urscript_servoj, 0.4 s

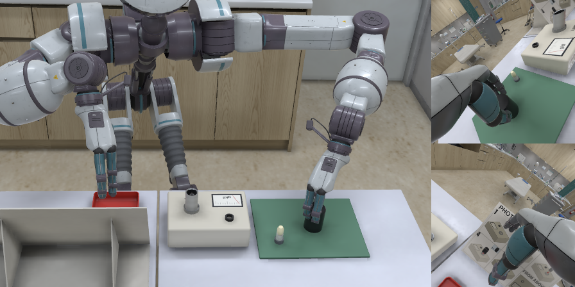R joints 109 58 -50 136 65 -102 65, 609 -199 987, 0 0 -100, 100 0 0, 119, tips 21 -14 152, 30 130 154, 6 130 155. L joints 142 82 -114 119 90 -43 -2, 648 359 807, 0 -3 -100, -80 61 -2, 44, tips 22 -23 153, 30 -87 154, 6 -89 154. Torso joints 276. Camera 1825 -279 1935, -78 23 -58, 25 97 5
servoj([1.8945, 1.0064, -0.8652, 2.3704, 1.1350, -1.7804, 1.1430]) # right
rq_move(0) # right
set_thumb([0.021, -0.014, 0.152]) # right
set_index([0.030, 0.130, 0.154]) # right
set_middle([0.006, 0.130, 0.155]) # right
servoj([2.4699, 1.4362, -1.9902, 2.0722, 1.5706, -0.7556, -0.0325]) # left
rq_move(161) # left
set_thumb([0.022, -0.023, 0.153]) # left
set_index([0.030, -0.087, 0.154]) # left
set_middle([0.006, -0.089, 0.154]) # left
set_torso([0.276])

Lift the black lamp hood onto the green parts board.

servoj([1.8954, 1.0066, -0.8644, 2.3711, 1.1361, -1.7810, 1.1432]) # right
servoj([2.4678, 1.4374, -1.9892, 2.0698, 1.5723, -0.7574, -0.0348]) # left
rq_move(154) # left
set_thumb([0.021, -0.021, 0.153]) # left
set_index([0.030, -0.088, 0.154]) # left
set_middle([0.006, -0.090, 0.154]) # left
